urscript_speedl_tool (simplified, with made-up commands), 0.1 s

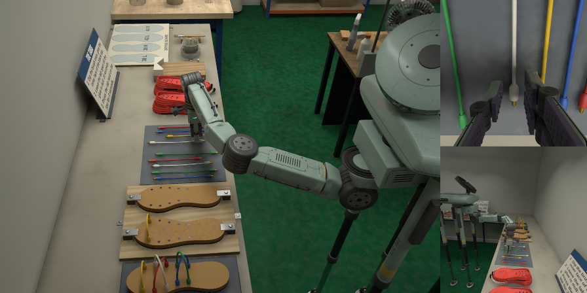R -65 990 1184, 6 100 1, -9 0 100, 24. Base. Camera 1027, 2 66 75, 100 -3 0

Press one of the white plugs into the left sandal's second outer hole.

speedl(in_tool([-0.002, 0.000, 0.055, 0.00, 0.00, 0.00]), a=5)
rq_move(203)
set_base([0.000, 0.000, 0.00])
